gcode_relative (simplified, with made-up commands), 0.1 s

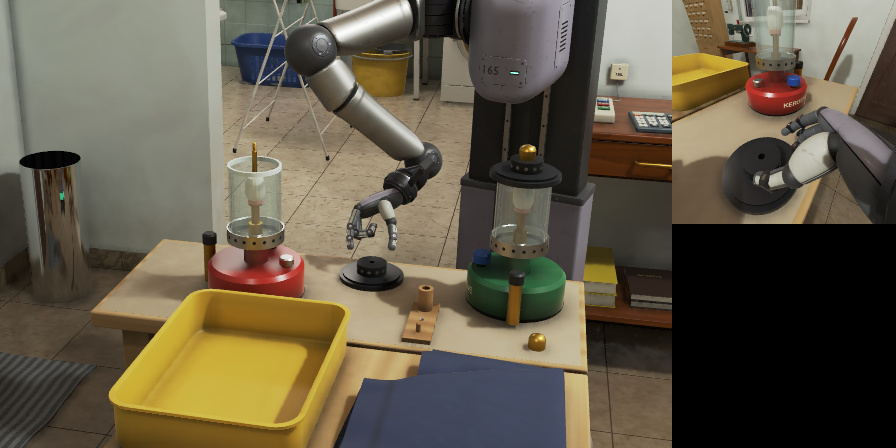R 367 -137 54, 66 34 -67, 46 -89 1, 39, tips 13 4 105, 13 75 106, 5 36 62, -9 34 55. Base. Camera 1799 522 720, -83 -42 -37, -46 89 2

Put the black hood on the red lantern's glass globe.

G91 G1 X4.0 Y2.0 Z-5.3 A0.0 B0.0 C0.0 S34.3
M100 (thumb) 0.0 4.7 0.5
M100 (index) 0.0 -5.5 0.6
M100 (ring) 0.0 1.0 -1.3
